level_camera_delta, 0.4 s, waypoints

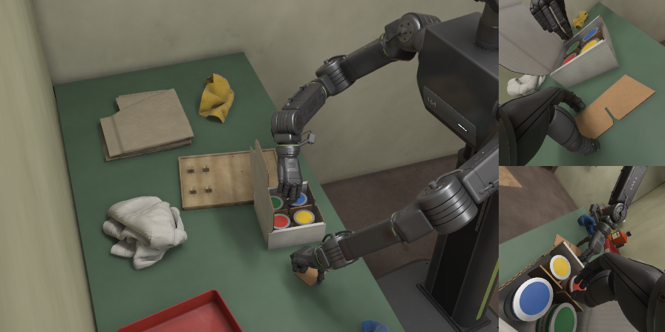R 100 1272 1291, -18 98 -9, 25 -4 -97, 10, tips 12 28 105, 20 51 105, 5 50 106, -8 34 55, -18 33 50. L 146 1359 1105, 0 100 0, 69 1 -73, 57, tips 13 -5 104, 20 -74 106, 5 -75 105, -8 -34 55, -18 -33 50. Base. Camera 1371, 0 67 74, 100 0 0

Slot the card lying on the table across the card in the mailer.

R500500500500500500499t500500500i500500500m500500500r500500500l500500500 L501501499500500500486t500493500i500507500m500509500r500500499l500500500 B500500500
